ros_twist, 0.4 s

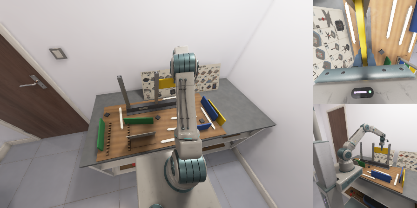R 672 -156 320, -1 0 -100, -100 0 1, 12. Base. Head -11 49. Camera 0 135 855, 64 -13 -76, -20 -98 0

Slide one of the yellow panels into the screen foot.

twist: {linear: {x: -0.001, y: 0.000, z: -0.199}, angular: {x: 0.00, y: 0.00, z: 0.00}}
gripper: {position: 0.000}
cmd_vel: {linear: {x: 0.000, y: 0.000}, angular: {z: 0.000}}
head: {pan: 0.00, tilt: 0.00}
